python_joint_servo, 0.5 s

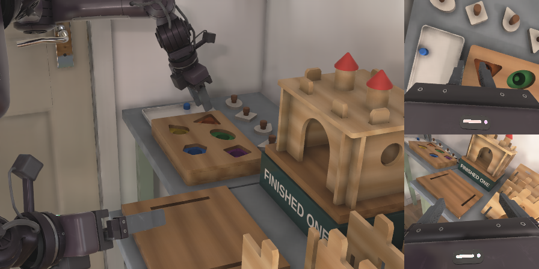R joints 11 86 -47 137 -1 8 -150, 391 -86 188, 44 85 -30, 85 -30 43, 110. L joints -46 58 51 101 -71 -33 -69, 341 620 70, 29 29 -91, 71 -70 0, 30. Torso joints 721. Base. Camera 631 -692 629, -20 88 -43, 97 22 1
right.servo_j([0.196, 1.503, -0.828, 2.384, -0.016, 0.148, -2.615])
right.gripper.move(0.110)
left.servo_j([-0.802, 1.006, 0.895, 1.761, -1.233, -0.568, -1.196])
left.gripper.move(0.030)
torso.move(0.721)
base.move(0.000, 0.000, 0.000)

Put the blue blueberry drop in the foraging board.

left.servo_j([-0.774, 1.132, 0.842, 1.578, -1.357, -0.666, -0.570])
